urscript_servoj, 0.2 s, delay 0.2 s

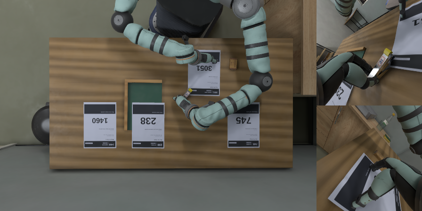R joints 95 11 -66 91 110 -74 0, 345 205 11, -1 2 -100, -43 90 2, 81, tips 12 -10 103, 17 89 104, 4 90 105. L joints 73 62 -45 84 143 -98 -35, 559 214 18, 0 0 -100, 14 99 0, 13, tips 14 -25 104, 16 -50 106, 4 -50 105. Torso joints 139. Base. Camera 631 109 1313, 0 2 -100, -50 87 2
servoj([1.6528, 0.1881, -1.1512, 1.5907, 1.9252, -1.2840, -0.0066]) # right
rq_move(0) # right
set_thumb([0.012, -0.010, 0.103]) # right
set_index([0.017, 0.089, 0.104]) # right
set_middle([0.004, 0.090, 0.105]) # right
servoj([1.2722, 1.0889, -0.7832, 1.4602, 2.4901, -1.7161, -0.6073]) # left
rq_move(215) # left
set_thumb([0.014, -0.025, 0.104]) # left
set_index([0.016, -0.050, 0.106]) # left
set_middle([0.004, -0.050, 0.105]) # left
set_torso([0.139])
set_base([0.000, 0.000, 0.0000])

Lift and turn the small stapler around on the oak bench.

servoj([1.6575, 0.1817, -1.1594, 1.5826, 1.9288, -1.2917, -0.0043]) # right
set_thumb([0.014, -0.010, 0.102]) # right
set_middle([0.004, 0.091, 0.105]) # right
servoj([1.3287, 1.0194, -0.8010, 1.3211, 2.4923, -1.7655, -0.6359]) # left
rq_move(255) # left
set_thumb([0.014, -0.047, 0.096]) # left
set_index([0.017, -0.035, 0.100]) # left
set_middle([0.004, -0.044, 0.102]) # left
set_base([0.000, 0.000, -0.0002])
